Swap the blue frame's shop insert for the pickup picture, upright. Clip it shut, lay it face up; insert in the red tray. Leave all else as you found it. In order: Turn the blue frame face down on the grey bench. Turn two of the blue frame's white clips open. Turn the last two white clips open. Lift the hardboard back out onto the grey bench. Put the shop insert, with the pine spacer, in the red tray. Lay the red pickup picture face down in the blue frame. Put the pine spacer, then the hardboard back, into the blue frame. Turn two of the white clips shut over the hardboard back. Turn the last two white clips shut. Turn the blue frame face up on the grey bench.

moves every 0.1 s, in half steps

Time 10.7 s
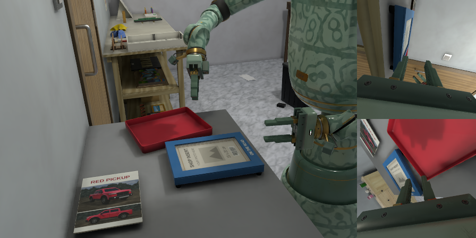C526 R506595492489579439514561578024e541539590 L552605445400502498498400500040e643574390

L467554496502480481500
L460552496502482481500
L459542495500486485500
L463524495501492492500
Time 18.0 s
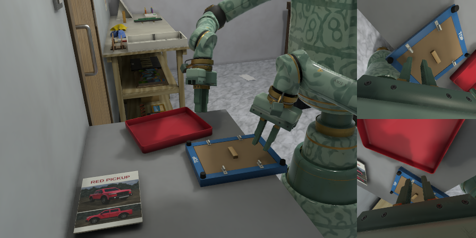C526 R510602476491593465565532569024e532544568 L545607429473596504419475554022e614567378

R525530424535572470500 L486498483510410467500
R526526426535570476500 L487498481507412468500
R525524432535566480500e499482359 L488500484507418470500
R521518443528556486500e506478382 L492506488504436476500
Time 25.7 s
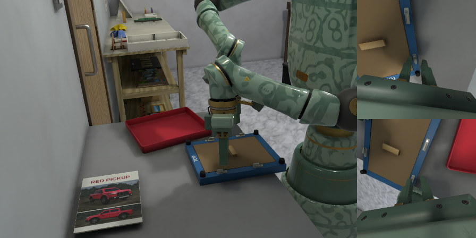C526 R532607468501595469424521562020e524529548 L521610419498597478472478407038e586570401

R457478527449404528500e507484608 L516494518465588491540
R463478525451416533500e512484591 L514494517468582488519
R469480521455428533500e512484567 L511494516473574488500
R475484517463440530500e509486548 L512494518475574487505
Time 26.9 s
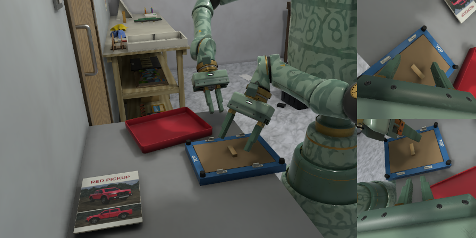C526 R522601475511574434401500483020e528526574 L529607435450581470435488575072e585560386

L512496532480590496500
L511498529482578496500
L508498521488556497500e494462473
L506498511495532498500
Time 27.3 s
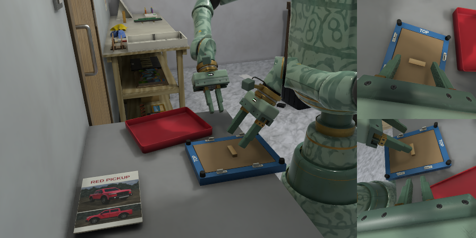C526 R522601475511574434401500483020e528526574 L531606440441580488480499598072e584551378

L502498505498514499500
hold
hold
L496512500
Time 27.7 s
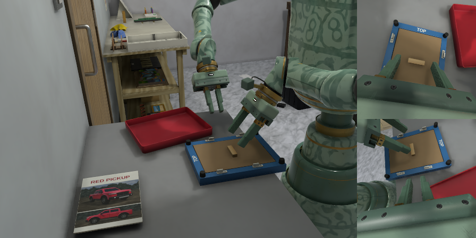C526 R522601475511574434401500483020e528526574 L531607441440580490484500599072e584550377

L490524502
L486538502
L484544502
L488534501
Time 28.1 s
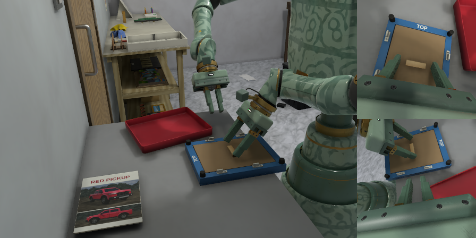C526 R522601475511574434401500483020e528526574 L528615441441580490483500599072e583552380

L496518500500500500460
L500506500500500500460
L500502500500500500460
L500500500500500500490
L500500500500500500490
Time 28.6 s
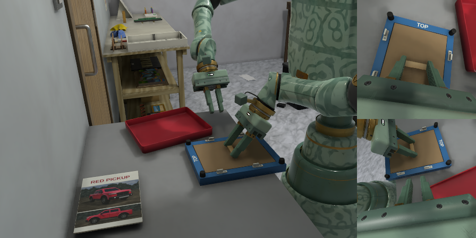C526 R522601475511574434401500483020e528526574 L528616441441580490483500599048e583553381

L500500500500500500490
L500498500
L500492500
L500480500
L501462498
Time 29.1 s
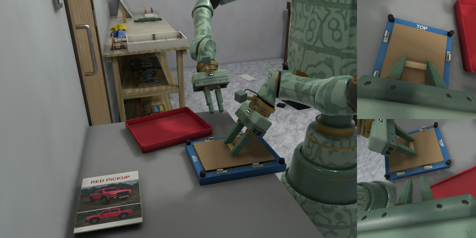C526 R522601475511574434401500483020e528526574 L528614441441580490483500599048e583552380

L501450487
L503462444
L504482401
L504494377
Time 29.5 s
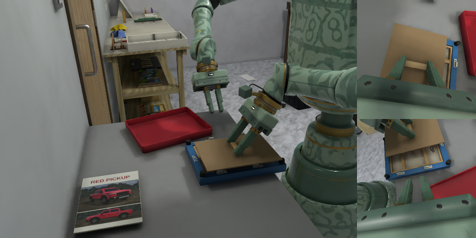C526 R522601475511574434401500483020e528526574 L528607426441580490483500599048e588545371

L506500372
L504502371
L505508373
L506526393
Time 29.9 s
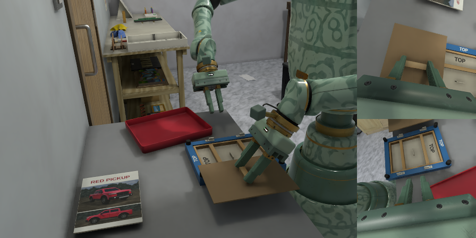C526 R522601475511574434401500483020e528526574 L529608402441580490483500599048e605533358

L504546421
L503558460
L501554487
L500536500
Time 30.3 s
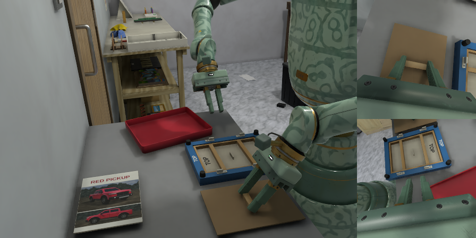C526 R522601475511574434401500483020e528526574 L529620391441580490483500599048e608535358

L502516501500502500522
L502506501
hold
hold
L502500501
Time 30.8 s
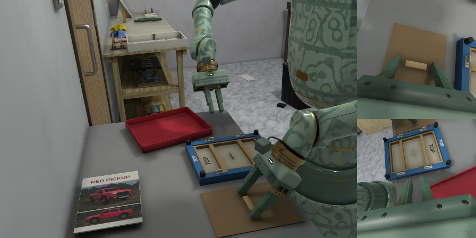C526 R522601475511574434401500483020e528526574 L529622391440580491484500599070e607536358

Le494496499
hold
L500492500
L500482500
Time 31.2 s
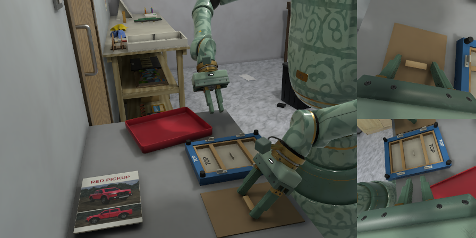C526 R522601475511574434401500483020e528526574 L529621391440580491484500599070e607535358

L496464500496502500500
L483448504490510502505
L453444508473532508500
L423446512454552515500
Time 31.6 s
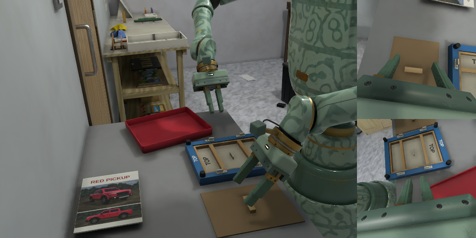C526 R522601475511574434401500483020e528526574 L525612392437577490495509599075e606531357

L407450514444560517500
R501500498 L403452516442560518505
R505502485 L405462517440560517500
R509506465 L405476517437558518500
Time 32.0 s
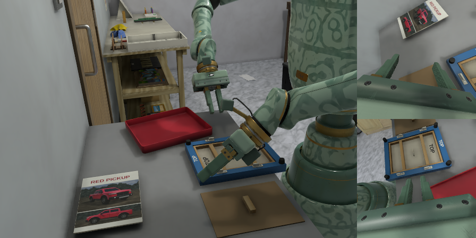C526 R522602474511574434401500483020e527526572 L504602395423564491533551579080e594530361

R515512432 L401490516435554519500
R519518408 L401502516433550518500e429508547
R522520396502500501500 L405510517435546519500e433514553
R521518398 L416514518440540517500
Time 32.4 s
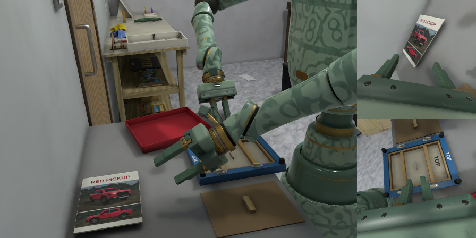C526 R526605456512575434402500483020e524530555 L482602399412548495545585529080e579532370

R517514422 L442514514457530514500
R511508450 L466508509473520508500
R505502478 L485504504488508503500
R501500494 L495500502497502503500
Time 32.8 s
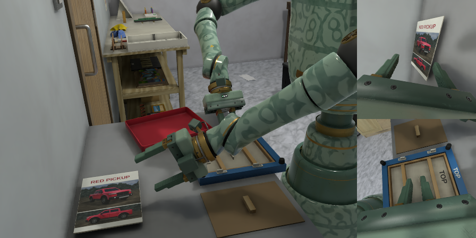C526 R528608444511575435401500483020e525533544 L473604401409541498541591501080e573535377

hold
hold
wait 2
L502498501
hold
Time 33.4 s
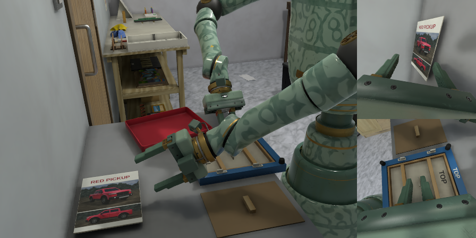C526 R528608444511575435401500483020e525533543 L473604401409540499540591501080e574535377

hold
hold
R502506496 L496504500500500504503
R503518493 L487512501500502509509
R504534486 L476524500500502515500
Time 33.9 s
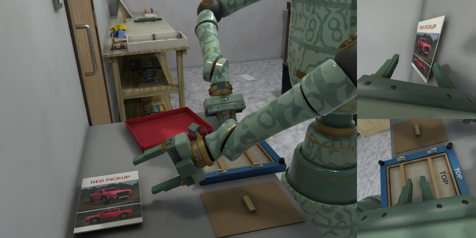C526 R529610443511575435401500483020e526535542 L471606401407536499536593501080e573538379

R503544484 L467530501498502519510
R503544484 L466526503498502514500
R500534489 L468514503501502507500
R501522494 L471504502
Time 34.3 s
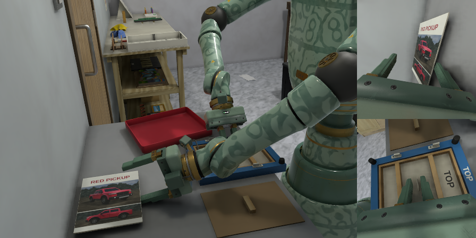C526 R529619440512575435402500483020e529541538 L463610401404528501528596500090e571548389

R501512498500500500480 L474502499499500502500
L480500500
L489500500500500500480
L496498500
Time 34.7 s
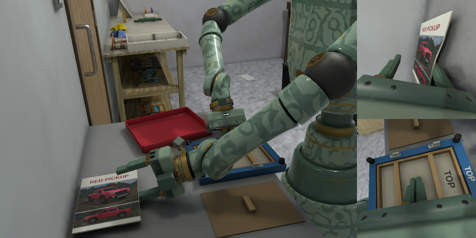C526 R529620439512575435402500483002e529543537 L459610401404527501527596500070e568549395

R502500501 L502498501500500500460
R502494501 L504498500500500500460
R502486501 L504496500500500500460
R500472500 L504496500
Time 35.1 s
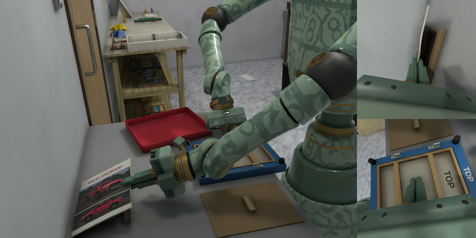C526 R529619440512575435402500483002e529542537 L460610401404527501527596500002e568549394

R500458500e484466506 L504496500
R500434500e478450510
R495420507e479444519
R471434531500496500500 L504490500500500504500
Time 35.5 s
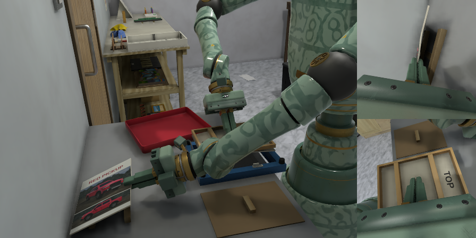C526 R528604441511575435402500483002e525532540 L460610401404527501527596500002e569548393

R446460559498490499500 L510480502500500511500
R426484579498488499500 L519462502499500522500
R414498587500488500500 L526446501500500530500
R414506587500488500500 L531438498500500535500
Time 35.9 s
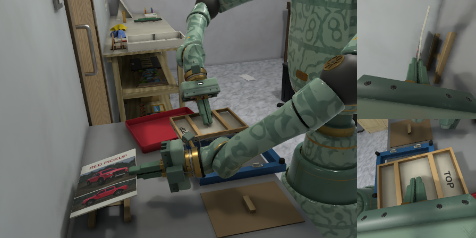C526 R511601458517575436403500475002e525531554 L465601401401511500511599500002e573549388

R414506587500488500500 L530440500500500535500
R413506588499488502500 L523454502500500529500
R413506588499488502500 L514470502501500518500
R416508586499488502500 L506486501500500509500
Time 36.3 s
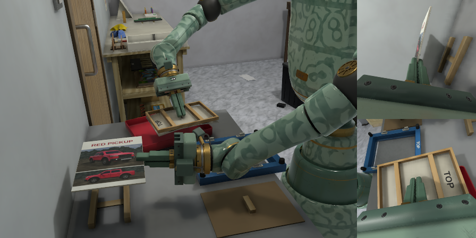C526 R492603477523574437406500466002e526534559 L469593401400494500494600500002e577550384

R423506580499488502500 L503494499
R443504560502490501500
R465502535502494501500
R485500515
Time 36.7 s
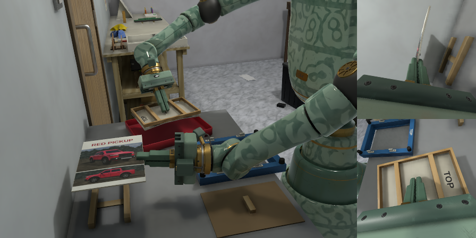C526 R481603489526574439408500461002e526534554 L469593401400493500493600500002e577550384

R496500505
hold
hold
R501512498500504500500 L508496506511502500500
R503526499500508500500 L519492511524504500500
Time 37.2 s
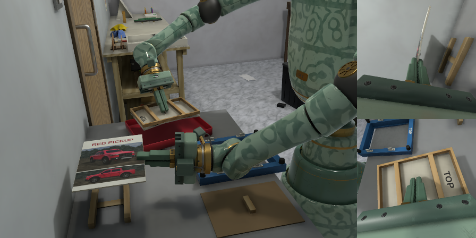C526 R481604489526575439408500461002e526535553 L469592401400493500493600501002e578550383

R503548497500514500500 L536486518544508500500
R504564495499520502500 L550480526562512499500
R504562495499516502500 L558478532572514499500
R503546499500510500500 L561478536577514499500e541498466
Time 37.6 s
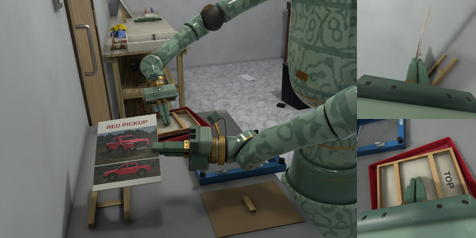C526 R482615488519575436404500471002e529542552 L477589406400494504496592538002e586550376

R500528500 L563480536580516498500
R500516500 L563484535580516496500
L563484535579516493500
R502504501500500500518 L563488535580516492500
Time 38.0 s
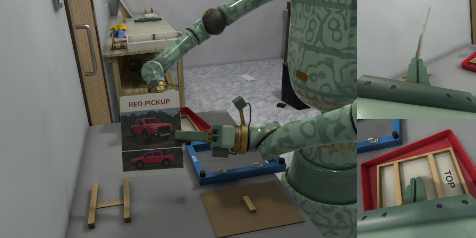C526 R482620488517575436403500474002e530545549 L493585414401493512507548587002e596550370

L561492536578514491500
R502502501 L561494536578514491500e537506490
R502492501 L561498536579516489500
R502478501 L562502534578516486500
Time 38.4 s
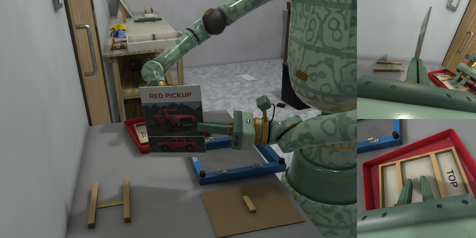C526 R482620488517574435403500474020e530544550 L506584422402492518519490598002e604552368

R505452498500498500500 L562504534578516486500
R512428492496494498500 L562508534576516486500
R527410473489482495500 L563510536577516484500
R547400453483470490500 L563514536578516482500e528510501
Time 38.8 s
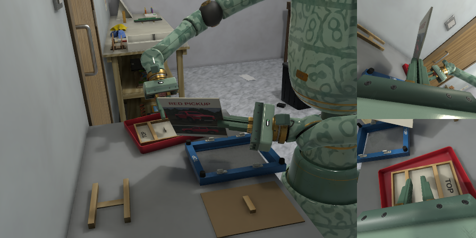C526 R485606485522572434405500468020e527537558 L520586429403491525525436573002e613555367

R561396442478464486500 L562516534577516479500e524508500
R567396438476460485500 L562518534575516478500e525510502
R569402437477458488500 L560518533572516479500
R572410431484456493500 L554516530568516480500
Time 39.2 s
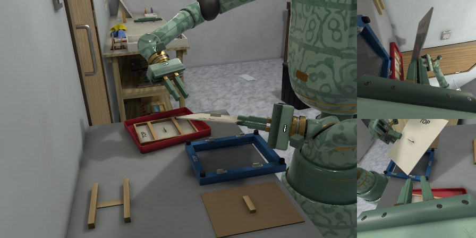C526 R498584472547558434418502443020e524531553 L533590436405490530518405524002e618557368

R580436424497456503500 L540512522550512485500
R584464419509456515500 L527508514533506490500
R583492421517460525500e498456416 L512504507515504496500
R576508426521464531500
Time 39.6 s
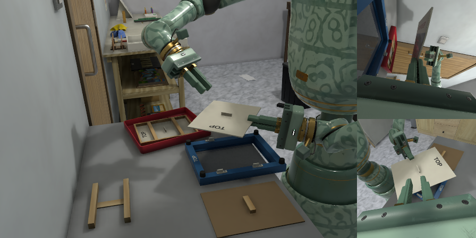C526 R515576455560566454440499420020e523523537 L539592440406489533510401496002e621558369

R555512445519474526500 L500500500500500500500
R534508467512484516500
R515504485505494509500
R504500495501498503500
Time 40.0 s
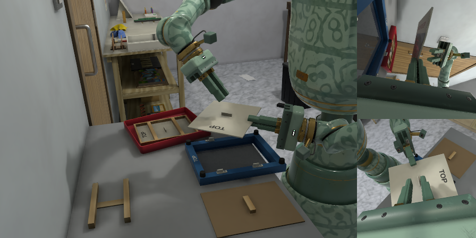C526 R524578446555578470452500412020e525519526 L539592440406489533510401496002e621558369

hold
R500498500500500500500
R502500501
R502506501
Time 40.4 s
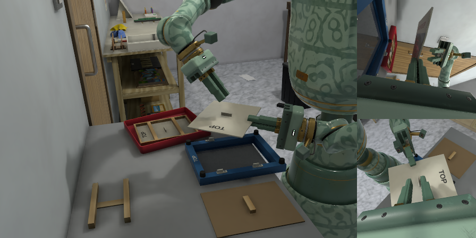C526 R524578446555578470452500412020e525519525 L539592440406489533510401496002e621558369

R505516498
R511532494500498500500
R516544494500496500500
R513542495
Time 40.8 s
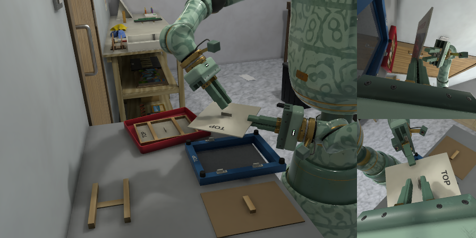C526 R526584445556578471454500411020e526522523 L539592440406489533510401496002e621558369

R508532497
R504520500
R503510499
hold
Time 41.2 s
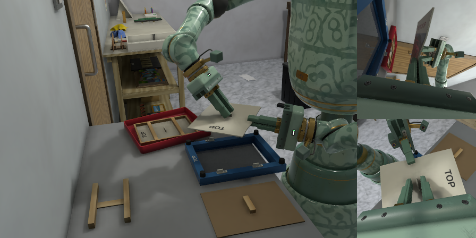C526 R527589445556578471454500411020e527525522 L539592440406489533510401496002e621558369

hold
R500500500500500500480
hold
R502498501
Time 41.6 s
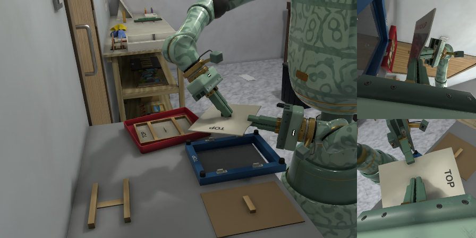C526 R527590444556578471454500411002e527526522 L539592440406489533510401496002e621558369

R502498501
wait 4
R502498501
hold
hold
R502498501 L500500500500500500532
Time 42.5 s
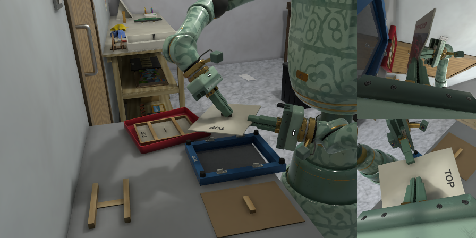C526 R527590444556578471454500411002e527525522 L539592440406489534510401496002e621558369

hold
hold
hold
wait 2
L507500499
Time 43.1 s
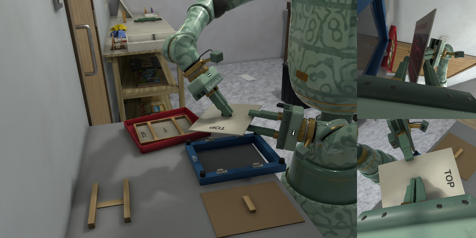C526 R527589445556578471454500411002e527525522 L539592440406489533510401496034e621558369

L519500495
R502500501500506500500 L536504483495498498503
R503504499500514500500 L552508466486492496500
R503512497500530500500 L542510449469480491514
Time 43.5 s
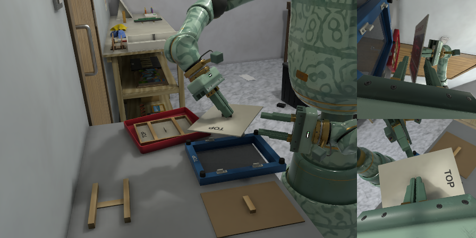C526 R527590444554578468450500414002e527526524 L546593436405492532508400501037e626555366

R505520493502550501500 L506510433446464483500e521474483
R503522493502564501500 L475510423429456477512e503484488
R503524493500570500500 L465512417421458472500e493492495
R504528495500572500500 L466518417421472465508e486486492
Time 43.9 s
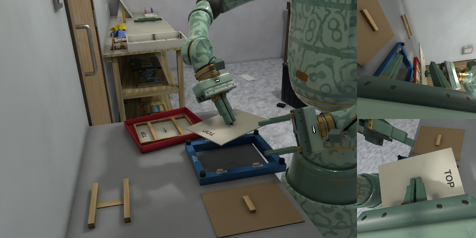C526 R528595443536578449418500443002e524529537 L544596420401516502486413547063e628551363

R504534495500568500500 L468524423426490459500e477472483
R504540495498556499500e500508515 L470528430433506453500e473458477
R502548496498536499500e507524503 L473536433439524445500
R501552498500520500500 L475544437445534436500
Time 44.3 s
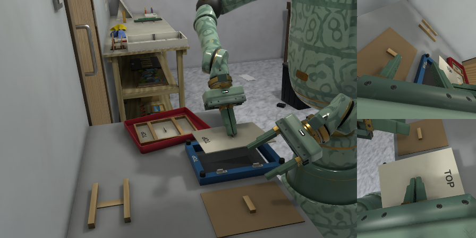C526 R529605442512578438402500481002e525531541 L537603402414551490467462587071e623542358

R502542501 L478544440451538433500
R501526503 L485538450459538438500
R499510502 L492524464472528455500
L496514479483518473500
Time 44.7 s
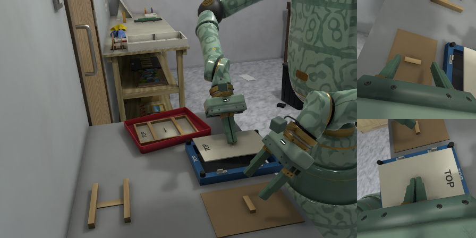C526 R529610442511578438402500483002e526535540 L533610393437577490482497598071e616533356

R500500500 L498508490492508488500
hold
hold
R502500496502500501500
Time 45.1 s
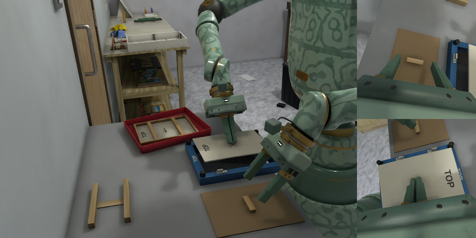C526 R529610442511578438402500483002e526535540 L533611392439579490484500599071e614532356

R501502492504500500500 L502498501
R501508487508500501500
R504514486508500501500
R501518492505500502500
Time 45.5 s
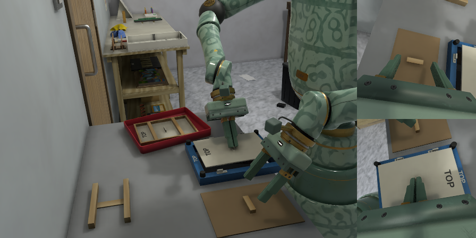C526 R529613439510581442402500483002e527535535 L533611392439579490484500599071e614532356

R501520498
R502522501
R502522501
R500520500
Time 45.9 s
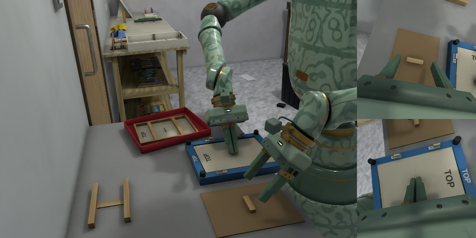C526 R529618439510581443402500483002e528538534 L533611392439579490484500599071e614532356

R500518500
R500514500
R500508500
hold
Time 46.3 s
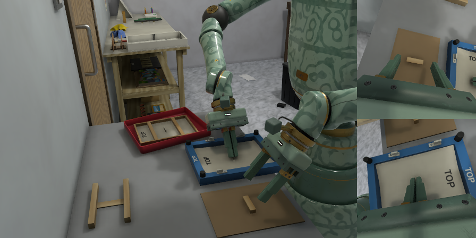C526 R529620439510581443402500483002e529540533 L533611392439579490484500599071e614532356

R500502500500500500518
hold
hold
hold
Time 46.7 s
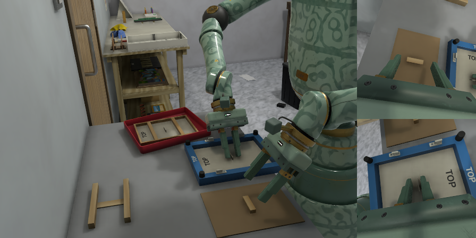C526 R529620439510581443402500483020e529540533 L533611392439579490484500599071e614532356

R501500503
R501492503
R501480503
R496458505
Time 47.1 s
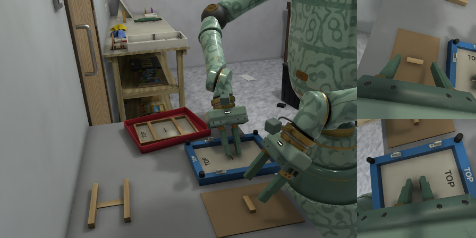C526 R529617439510581443402500483020e528539534 L533611392439579490484500599071e614532356

R488444517500500500505
R470454548496498498500
R448472578495496498504
R437482594495496498500
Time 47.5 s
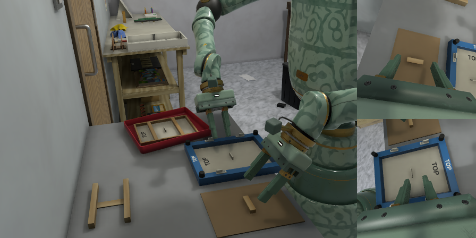C526 R521609451511580441402500481029e525533545 L533611392439579490484500599071e614532356

R435488598495496498500
R436494596494494499500
R436496596494494499500
R435498598492494499500
